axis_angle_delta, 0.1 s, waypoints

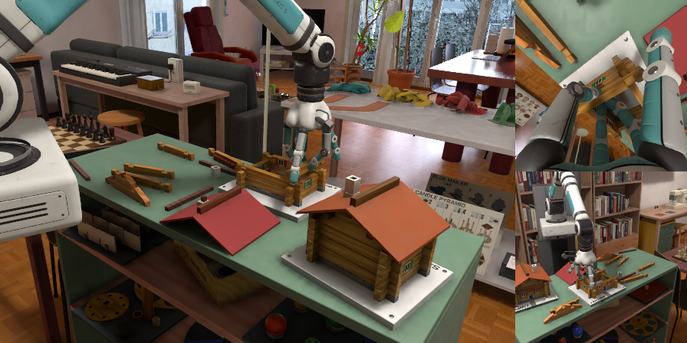R 673 42 98, 1 -1 -100, -35 94 -1, 9, tips 0 -13 145, 100 -32 140, 7 10 145, -7 10 145, -89 -29 145. Base. Camera 87 -694 470, 49 78 -39, 85 -52 3

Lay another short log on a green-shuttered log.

position: 0.1 0.0 -1.5; gripper: 0.0; thumb: 0.0 1.9 -1.3; index: 0.1 0.0 0.0; middle: -0.5 -1.6 -0.9; ring: 0.5 -1.6 -0.9; little: 0.0 0.0 0.0
base: 0.0 0.1 0.0
